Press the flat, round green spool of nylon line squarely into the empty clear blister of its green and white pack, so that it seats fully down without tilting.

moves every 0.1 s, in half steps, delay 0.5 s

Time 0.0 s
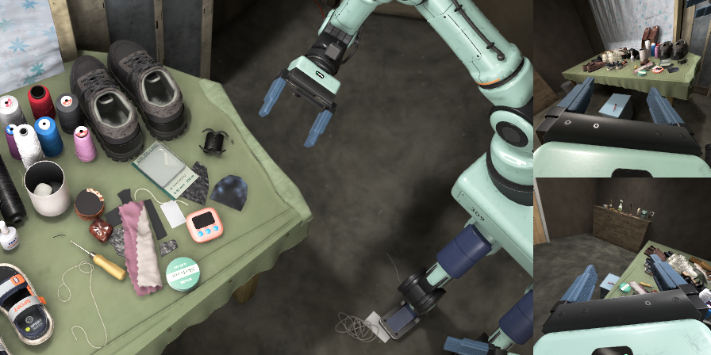C566 R533859430456507410417460538094e577784466 L603878327403507525525543587094e664804287

hold
R495504497502502498500
R490510489503504493500
R476520478506510487500
R464534463511516480500
R449546452514522473500
R444556442517524469500
R439562439518526464500
R439566437518528464500
R437570438518528464500
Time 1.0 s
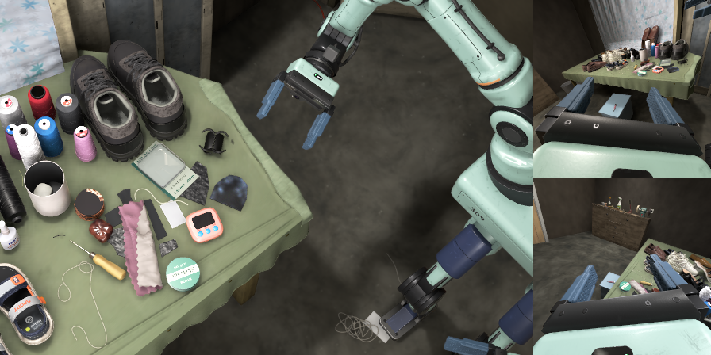C566 R532860429455510411416462539094e577783465 L603878327403507525525543587094e664804287

R437574436518528464488
R436580434518526464500
R436582434519526466500
R436588432519526466500
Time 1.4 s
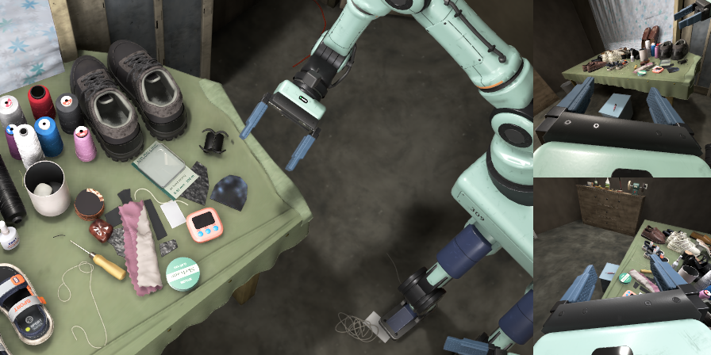C566 R523868420447524419416472546094e574782460 L603878327403507525525543587094e664804287

R434590434519528466500
R436596434518528464500
R439600435518528464500
R441604437518526464500
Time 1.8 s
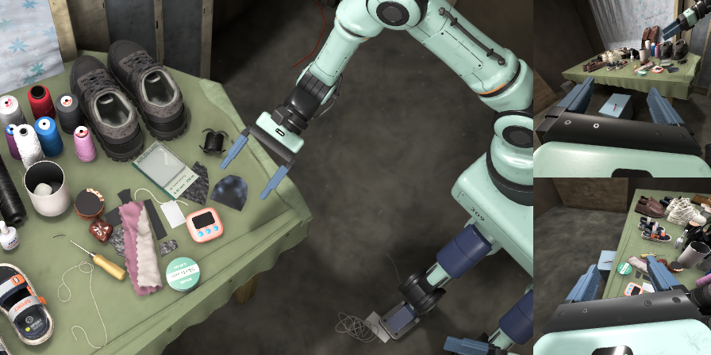C566 R512880410442543431419483557082e570784453 L603878327403507525525543587094e664804287

R443608440519526466500
R447606448517524469500
R454600455515524471500
R464584465512520478500
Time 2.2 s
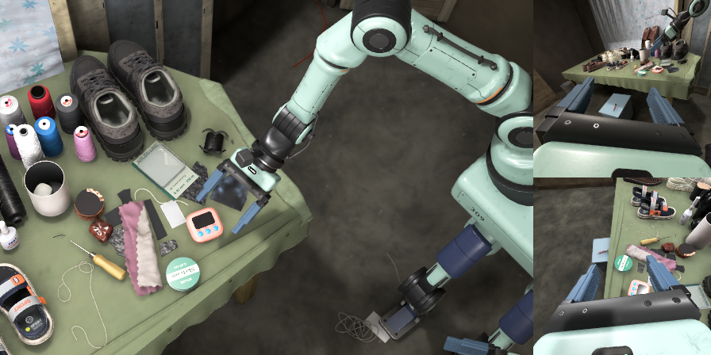C566 R502894399443560444426492567082e563790443 L603878327403507525525543587094e664804287

R476562476510514484500
R486538488507508491500
R491518495
hold
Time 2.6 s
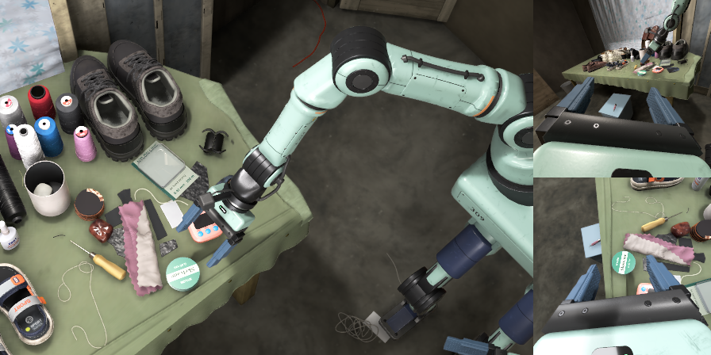C566 R492912389449576459435498576082e556803431 L603878327403507525525543587094e664804287

hold
R500500500
hold
R500502500
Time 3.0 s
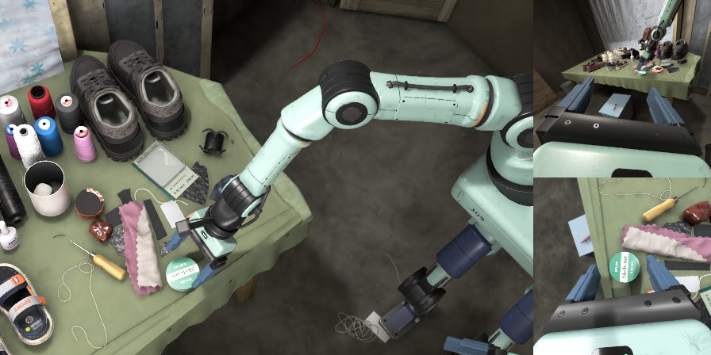C566 R488923384455583468443500582082e554814424 L603878327403507525525543587094e664804287

R496510499
R493522495
R489536494
R489544494
R491544495
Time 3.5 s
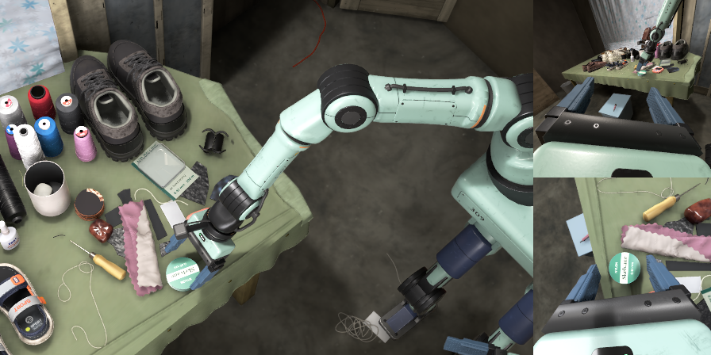C566 R487924384455584469443500582082e554815424 L603878327403507525525543587094e664804287

R496536499
R498522500
hold
hold
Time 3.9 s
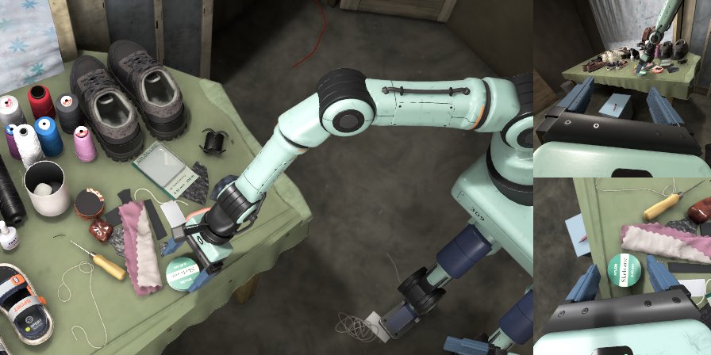C566 R486928383455584469443500582082e553819424 L603878327403507525525543587094e664804287

hold
R500500500500500500460
R500500500500500500460
R500500500500500500460
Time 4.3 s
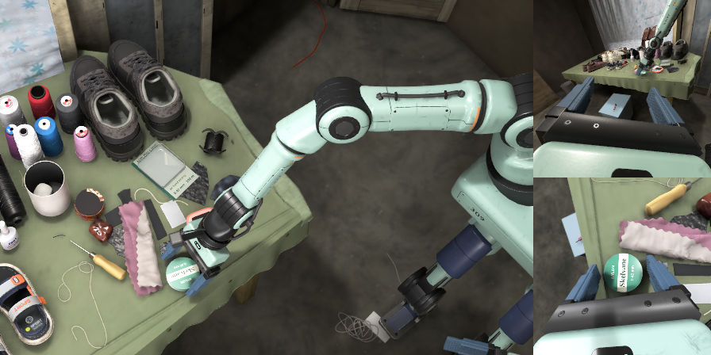C566 R485933383455584469443500582082e553826424 L603878327403507525525543587094e664804287

R500500500500500500490
R500500500500500500490
R500500500500500500490
hold
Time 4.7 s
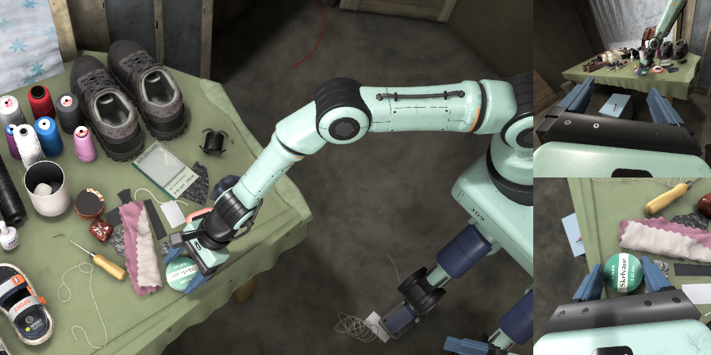C566 R485933383455584469443500582066e553826424 L603878327403507525525543587094e664804287

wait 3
R500490500
R500476502500502500500
R496452511500506500500
R494438525500512498500
R487436553500518498500
R482450576500524498500
R477470603502526498500
R473486618500528500500
R469496631500528500500
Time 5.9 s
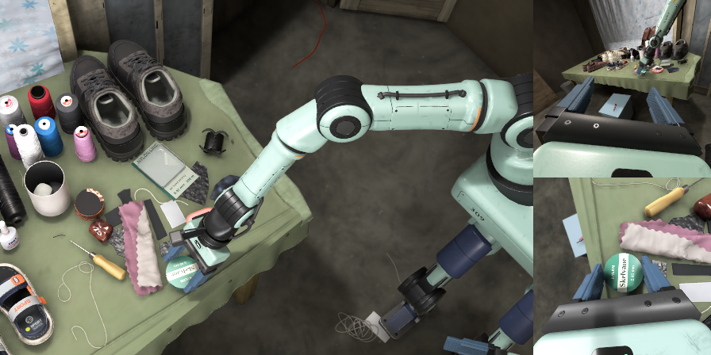C566 R485930383455584469444500583066e553823423 L603878327403507525525543587094e664804287

R469498633500528500500
R468498635500528498500
R469500633500528498500
R471502629500530498500
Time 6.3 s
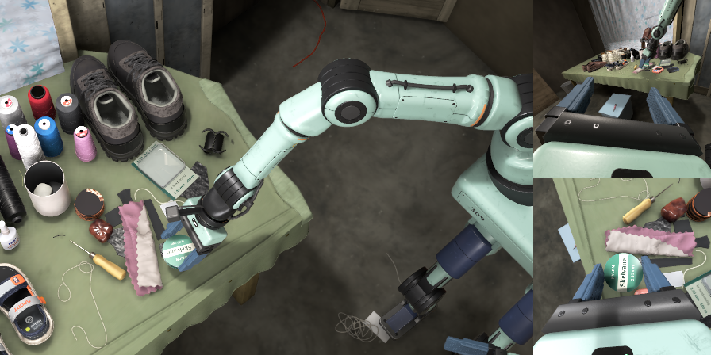C566 R483922394452584474454501589066e554814427 L603878327403507525525543587094e664804287

R473506618500528500500
R475512606500524500500
R479520591500518500500
R485524569500514500500
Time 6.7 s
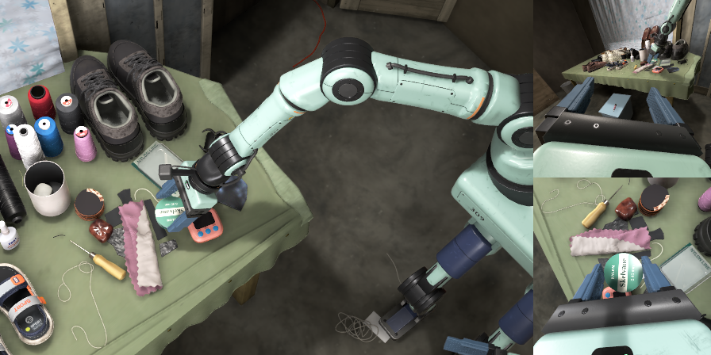C566 R478921415449584482468501595066e555814437 L603878327403507525525543587094e664804287

R490520548500510500500
R494512525
R498506511
hold
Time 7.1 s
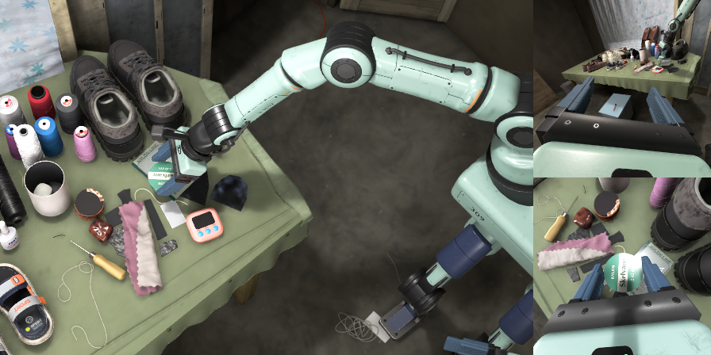C566 R473922436447585491485501599066e557821449 L603878327403507525525543587094e664804287

hold
hold
R500508500
R500516500
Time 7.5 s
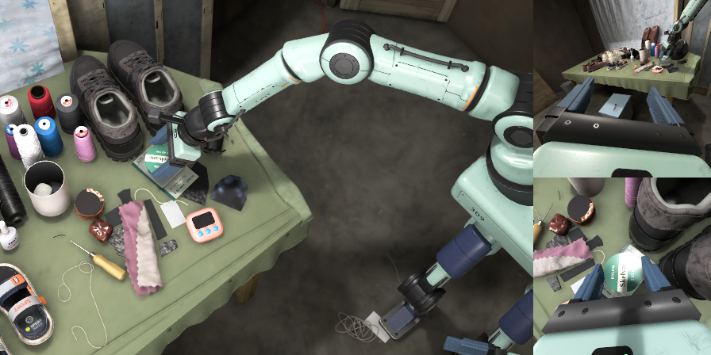C566 R471925444447585493490501599066e557825452 L603878327403507525525543587094e664804287

R500522500
R500522502
R502520502
R504520501502500498500
R506522499
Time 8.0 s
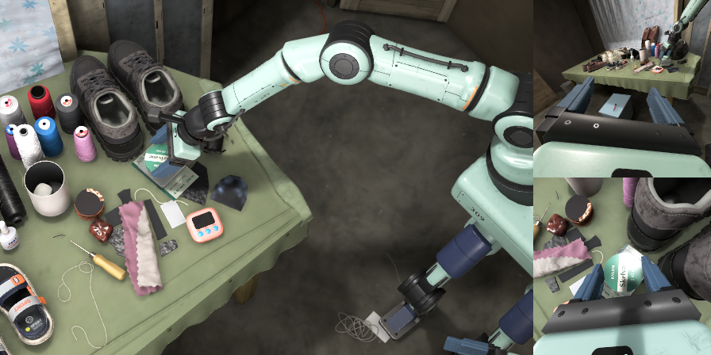C566 R471925444447585494490501600066e557825452 L603878327403507525525543587094e664804287

R508526499
R510530500499500496500
R512532500
R512532500
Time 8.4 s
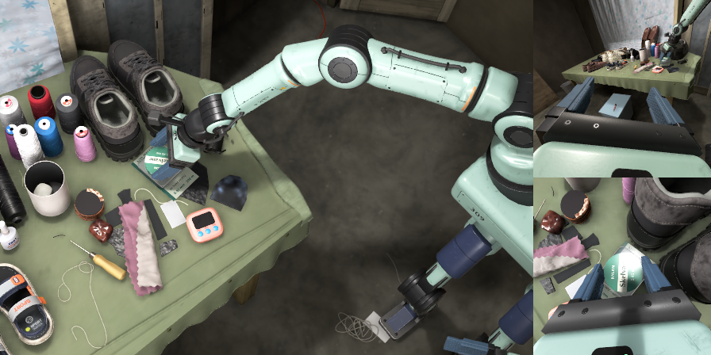C566 R471929444447585494490501599066e558829452 L603878327403507525525543587094e664804287

R512532500
R512532500501500496500
hold
hold
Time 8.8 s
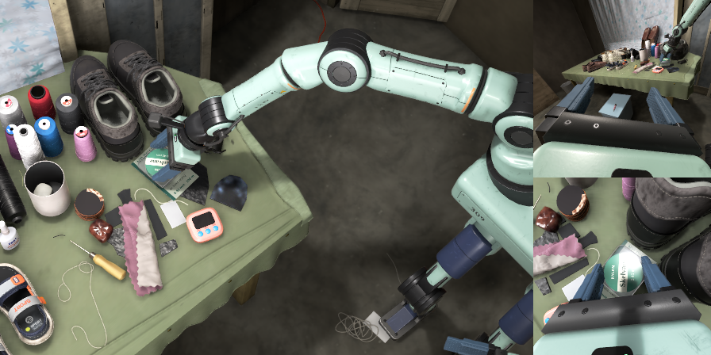C566 R471931444447585494490501600066e557831451 L603878327403507525525543587094e664804287

hold
R508520501502500498500
R502508500500500500500
R502504500
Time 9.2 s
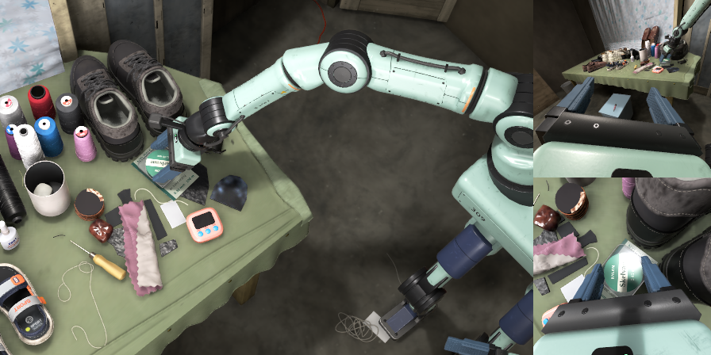C566 R471932444447585494490501599066e558832452 L603878327403507525525543587094e664804287

R500500500500500500510
R500500500500500500503
R498496500
R498490500
R500478500
R504458501
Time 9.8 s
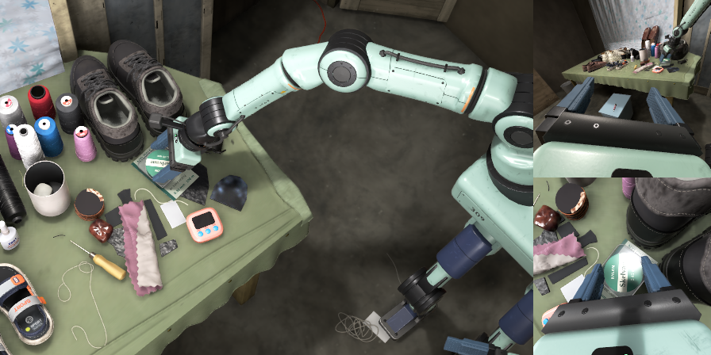C566 R471932444447584493490501599066e558832452 L603878327403507525525543587094e664804287

R512440500
R527424502
R545418503500500500525
R556418507
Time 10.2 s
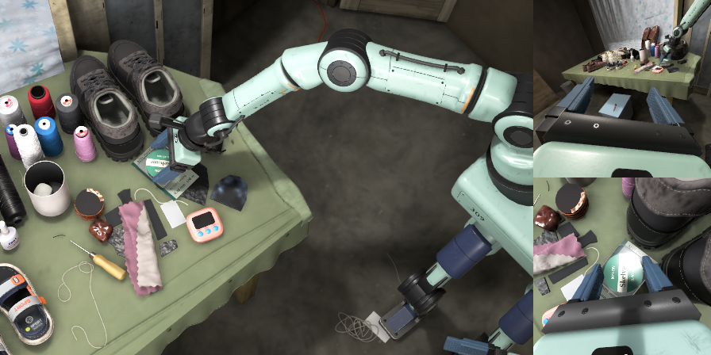C566 R471931444447584493490501599069e558831452 L603878327403507525525543587094e664804287

R558424507
R547442504
R533460503
R518478501
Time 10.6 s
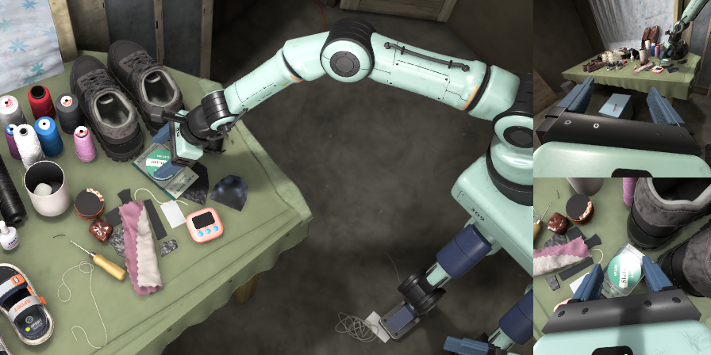C566 R473923444447584493490501599069e558821452 L603878327403507525525543587094e664804287

hold
hold
hold
hold
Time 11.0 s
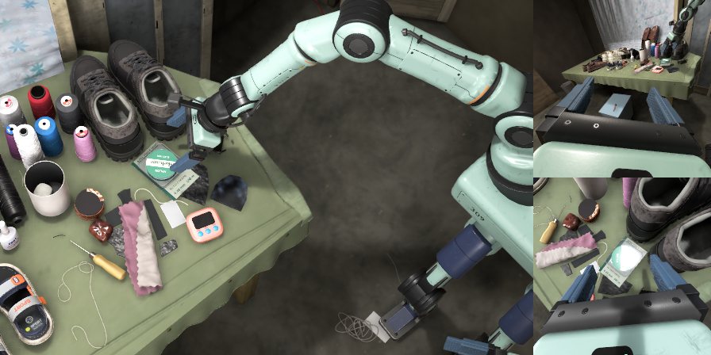C566 R481911445446584494490501600094e560803451 L603878327403507525525543587094e664804287

hold
hold
hold
hold
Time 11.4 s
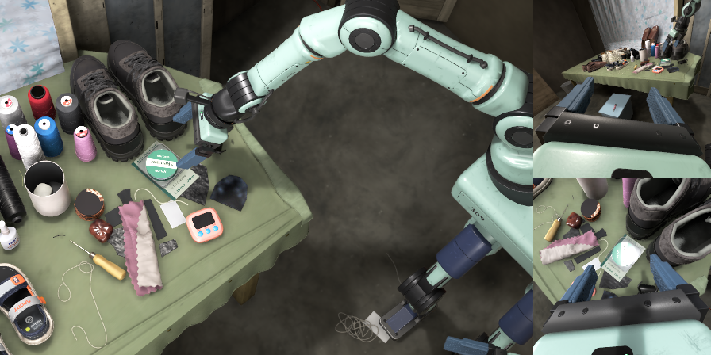C566 R484908446447584494490501599094e561799451 L603878327403507525525543587094e664804287

hold
hold
hold
hold
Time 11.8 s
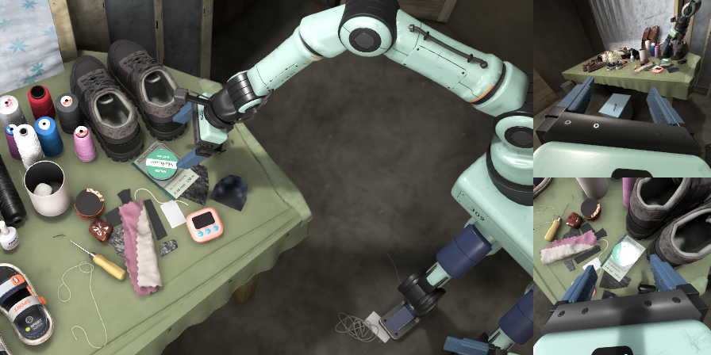C566 R484908446447584494490501599094e561800451 L603878327403507525525543587094e664804287

hold
hold
